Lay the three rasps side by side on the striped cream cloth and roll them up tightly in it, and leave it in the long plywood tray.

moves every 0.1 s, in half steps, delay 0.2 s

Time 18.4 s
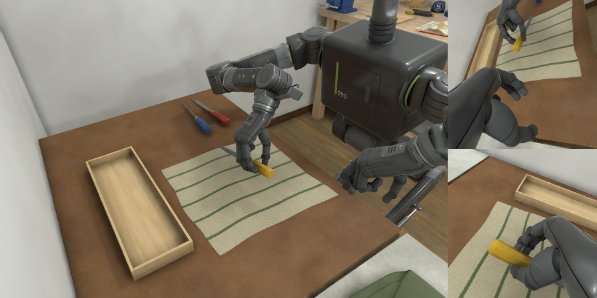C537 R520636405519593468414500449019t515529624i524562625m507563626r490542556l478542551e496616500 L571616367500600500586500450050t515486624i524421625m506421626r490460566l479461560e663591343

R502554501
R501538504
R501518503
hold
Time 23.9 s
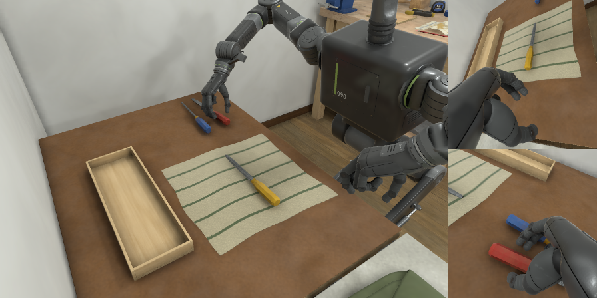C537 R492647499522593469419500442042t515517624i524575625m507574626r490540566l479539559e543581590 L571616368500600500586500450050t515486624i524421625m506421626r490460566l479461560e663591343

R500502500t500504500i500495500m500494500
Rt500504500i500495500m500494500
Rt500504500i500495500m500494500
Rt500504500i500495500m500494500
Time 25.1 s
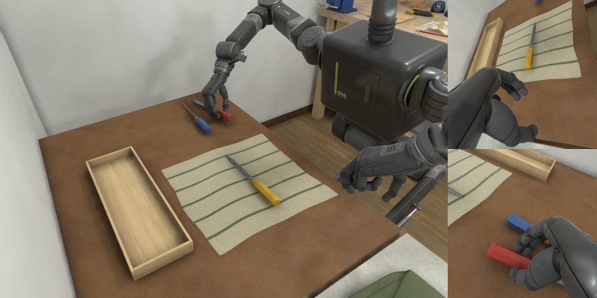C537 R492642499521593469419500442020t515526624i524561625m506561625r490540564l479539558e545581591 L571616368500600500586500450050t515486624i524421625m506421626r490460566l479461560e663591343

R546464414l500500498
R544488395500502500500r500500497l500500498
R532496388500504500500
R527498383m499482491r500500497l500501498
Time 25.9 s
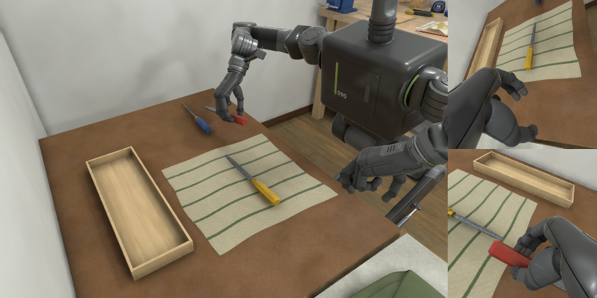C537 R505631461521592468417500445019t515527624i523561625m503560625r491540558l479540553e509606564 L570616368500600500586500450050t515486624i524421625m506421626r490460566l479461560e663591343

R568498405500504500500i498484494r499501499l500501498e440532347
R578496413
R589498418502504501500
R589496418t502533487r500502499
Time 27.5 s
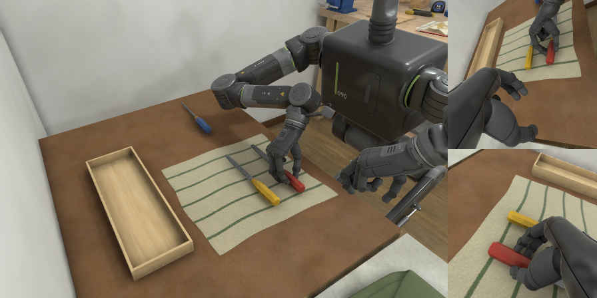C537 R540648414519593468413500450019t515527624i524561625m503560625r490543556l478542551e500624497 L571616368500600500586500450050t515486624i524421625m506421626r490460566l479461560e663591343

hold
hold
R501498504
R501498504498500499500
Rt500533487
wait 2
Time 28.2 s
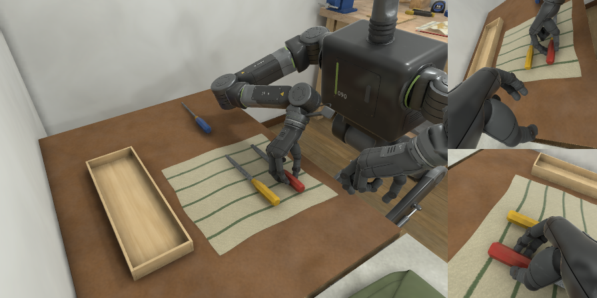C537 R540648414519593468413500450019t515527624i524561625m503560625r490543556l478542551e500624497 L571616368500600500586500450050t515486624i524421625m506421626r490460566l479461560e663591343

R499496502t500520494i498490497m502488495
R499494502t500504499i500498499m501498499
R499492502t500499500i500501500m500501500
R501488503t500499500i500502500m499502500
R501466503t500499500i500503500m499502500
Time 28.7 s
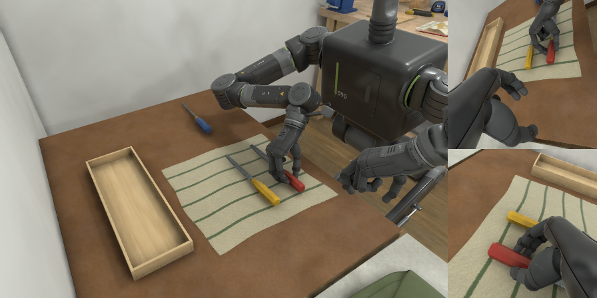C537 R540648414519593467413500450021t515525625i524561625m504560625r490543556l478542551e499624497 L571616368500600500586500450050t515486624i524421625m506421626r490460566l479461560e663591343

R497444508t500499500i500503500m499502500
R480432529501500503500t500495500i500508500m500508500r500498502l500499502
R459438554t500491500i500512500m501514500r500499504l500499503
R439458574502500501500t500487500i500516500m502518500r500498507l501498506e474466595
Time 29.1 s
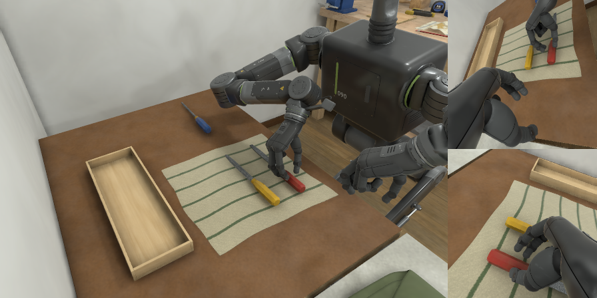C537 R539640415519592467413500450026t515523625i524565625m503563625r490543556l478542551e498619497 L571616368500600500586500450050t515486624i524421625m506421626r490460566l479461560e663591343

R429480586504502501500t500491500i500512500m503513500l500500504
R422494587r500500504l500500502
R422498586504500501500r500500502l500500502
R422498586504500501500r500500502
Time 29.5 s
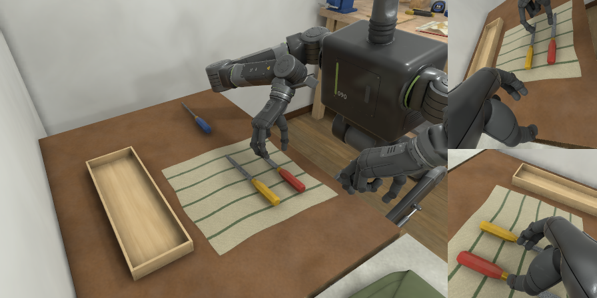C537 R526633430517593469413500451055t514511625i524581625m505581625r490541563l478540556e494614521 L570616368500600500586500450050t515486624i524421625m506421626r490460566l479461560e663591343

R424498586e535472641
R427498591503502503500r500500502l500500502e546464638
R432498593r500499501
R432498593504502501500
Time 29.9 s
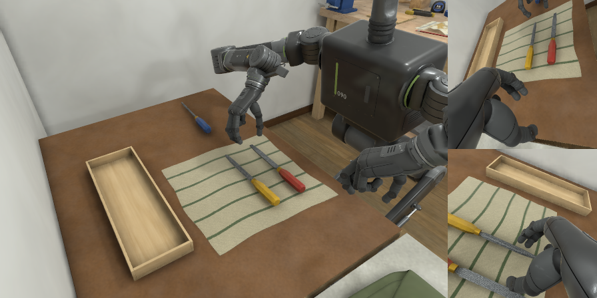C537 R510633448517594471413500451056t514511625i524582625m506582625r490541565l478540558e501609550 L571616368500600500586500450050t515486624i524421625m506421626r490460566l479461560e663591343

R429500592504502501500l501499501
R426500587
R424500588503502503500
R426502589
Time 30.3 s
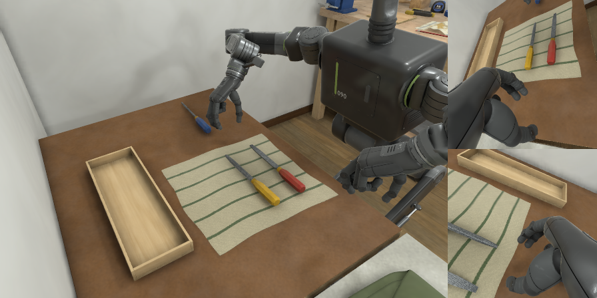C537 R496633467515595473412500452056t514511625i524582625m506582625r490540566l479539560e515601572 L571616368500600500586500450050t515486624i524421625m506421626r490460566l479461560e663591343

R429506584504502501500
R443520567
R461534546
R482538523
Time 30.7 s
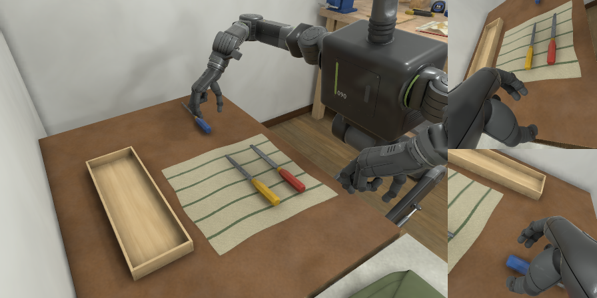C537 R480634485514596475412500453056t514511625i524582625m506582625r490540566l479539560e526594582 L571616368500600500586500450050t515486624i524421625m506421626r490460566l479461560e663591343

R495530509
R502516501
hold
hold
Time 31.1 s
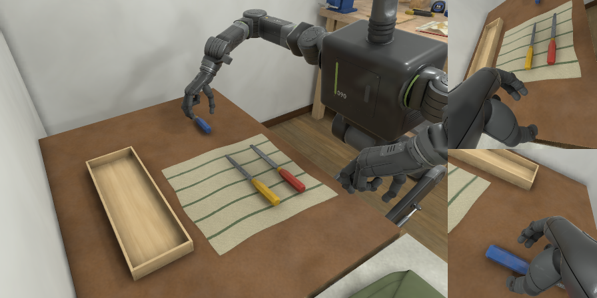C537 R477641489514596475412501453056t514511625i524582625m506582625r490540566l479539560e528593583 L571616368500600500586500450050t515486624i524421625m506421626r490460566l479461560e663591343

R501498498
Rt501502500i500497500m500497500
R499506496501500503500t501505500i500495500m500495500
R497516495501498503500i500495500
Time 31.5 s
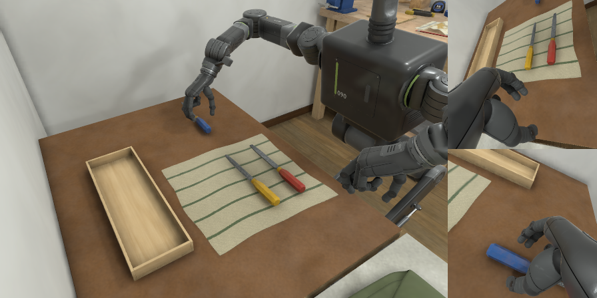C537 R477642489514596475412501453056t515511625i524582625m506582625r490540566l479539560e528593583 L571616368500600500586500450050t515486624i524421625m506421626r490460566l479461560e663591343

R497526495t500505500i500495500m500495500
R499530497t500504500i500495500m500495500
R501526498t500504500i500495500m500495500
R502516501t500504500i500495500m500495500
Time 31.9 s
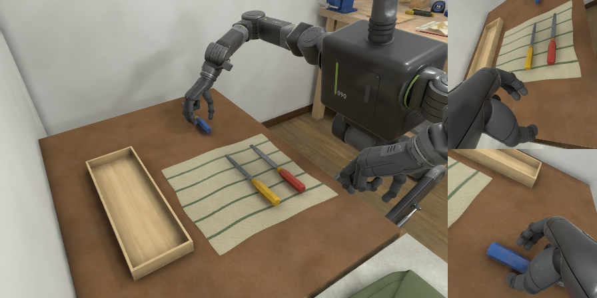C537 R476646488513596476412500452044t515517625i524575625m506575625r490540566l479539560e526594582 L570616368500600500586500450050t515486624i524421625m506421626r490460566l479461560e663591343

R502506501t500505500i500495500m500495500
Rt500505500i500495500m500495500
Rt500505500i500495500m500495500
Rt500505500i500495500m500495500
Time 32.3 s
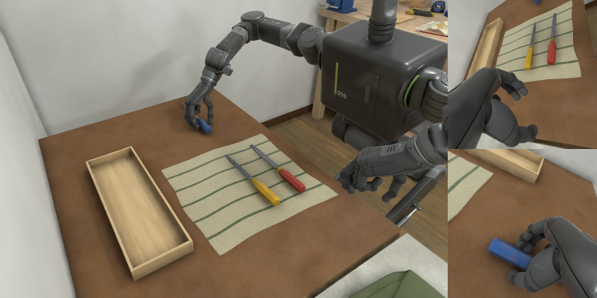C537 R476649488513596476412500452032t515522625i524569625m506569625r490540566l479539560e526595582 L571616368500600500586500450050t515486624i524421625m506421626r490460566l479461560e663591343

Rt500505500i500495500m500495500
Rt500505500i500494500m500495500
Rt500503500i500497500m500495500
R500494500t500512497i499495498m500495498r500500499l500500499
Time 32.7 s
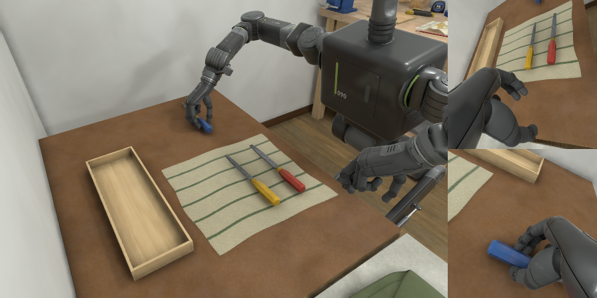C537 R476649488513596476412500452023t515526625i524564626m506564626r490540566l479539560e526595582 L571616368500600500586500450050t515486624i524421625m506421626r490460566l479461560e663591343

R500470500t502525491i498490496m500491495r500500497l500500497
R501440498499498502500t503534486i498485494m499486493l501500497
R508418490500480500500m499486493r500500497
R515416480502458501500i498482494m499483492r500500497l501501497
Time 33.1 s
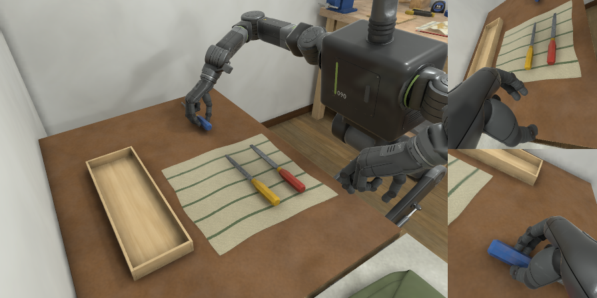C537 R476643488513596476412499452019t515529624i524563625m506563625r490540563l479539557e527594582 L570616368500600500586500450050t515486624i524421625m506421626r490460566l479461560e663591343

R521442469502438501500
R524472462500426500500r500500497
R524490460500422500500i496483494r500500497l500500498e453528459
R527492458500422500500e446528448
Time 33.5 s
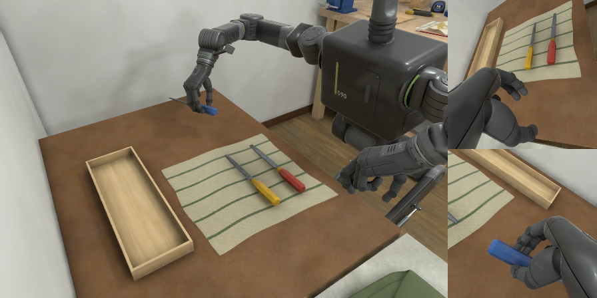C537 R481631482521596483437500422019t515529624i525562625m506563625r490540560l479540555e521597578 L571616368500600500586500450050t515486624i524421625m506421626r490460566l479461560e663591343

R526492460500422500500t505532487r500501498l500500498
R529494459502420501500
R529492459500420500500
R531492460500422500500r499501499l500501499
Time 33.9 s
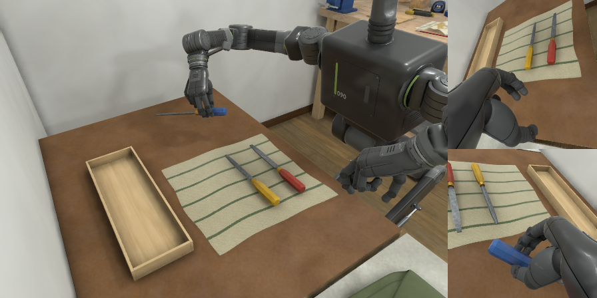C537 R486630474527596497489500401019t515529624i523563625m506563625r491540558l479540552e510603565 L570616368500600500586500450050t515486624i524421625m506421626r490460566l479461560e663591343

R531494460500422500500
R531494460501422503500
R531496460502422501500r500501499l500501499e461504398
R532496460500422500500e467498398
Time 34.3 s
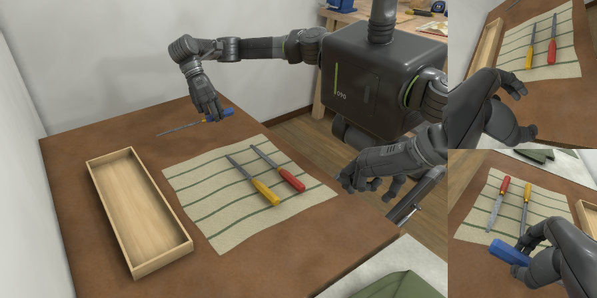C537 R492629466524596512544500410019t516529624i523563625m506563625r490541557l479541552e499608546 L570616368500600500586500450050t515486624i524421625m506421626r490460566l479461560e663591343

R535498459500422500500e472482402
R532500460499424502500e476460409
R532498462499422502500e481440413
R534498463500420500500e488430411
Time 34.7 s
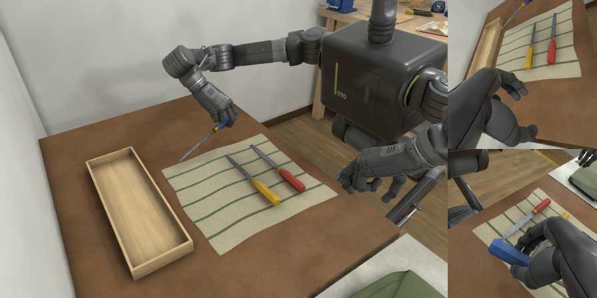C537 R498629458514596524585500447019t516529624i523563625m506563625r490542556l478542551e493605526 L570616368500600500586500450050t515486624i524421625m506421626r490460566l479461560e663591343

R534498461500422500500e495426410
R534498463500424500500e503426410
R533502465500424500500e513426407
R536506464500424500500e523426408
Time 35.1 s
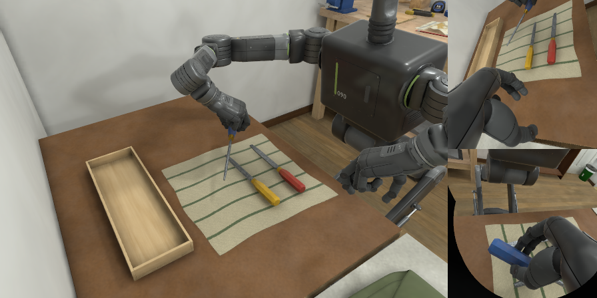C537 R504630450499596528600500501019t516529624i523563625m506563625r490542556l478542551e491590507 L571616368500600500586500450050t515486624i524421625m506421626r490460566l479461560e663591343

R538528458500434500500e528444410
R538554458498450499500e526480418
R525572470498472499500e515514444
R511570487e505532474
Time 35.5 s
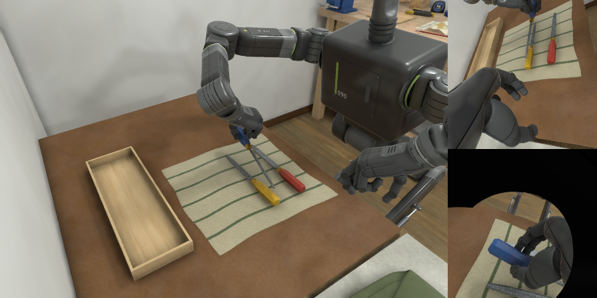C537 R511636441487596525588500547019t516529624i523563625m506563625r490542556l478542551e497579489 L571616368500600500586500450050t515486624i524421625m506421626r490460566l479461560e663591343

R503558499e499532489
R502536501t503532487r500501499
R503518503
hold
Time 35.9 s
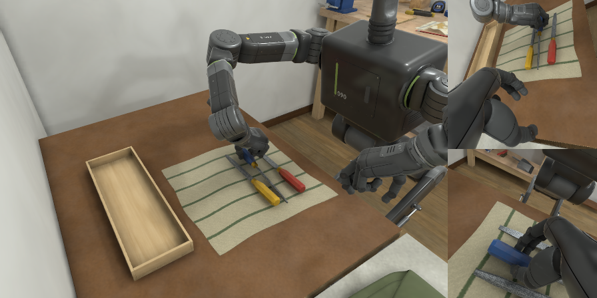C537 R513648439486596525587500550019t516529624i523563626m506563625r490542556l478542551e497585485 L570616368500600500586500450050t515486624i524421625m506421626r490460566l479461560e663591343

hold
hold
R499498502t502524492i499487496m500488495 L497504516500504500500
Rt500509498i500495499m500496499 L494510530500510500500
